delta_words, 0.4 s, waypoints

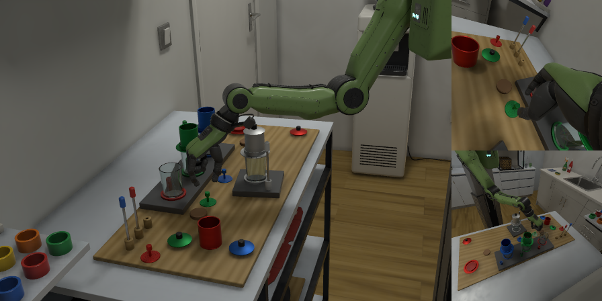R -91 628 1176, 0 100 0, -94 1 -34, 18, tips 15 24 124, 15 72 125, 6 43 74, -10 40 66. Base. Camera 709, -3 42 91, 100 6 0

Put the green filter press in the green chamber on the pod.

R down 6 away 1 tipaway 0 close 3t500501500i500497500m500500500r500500500 B500500500
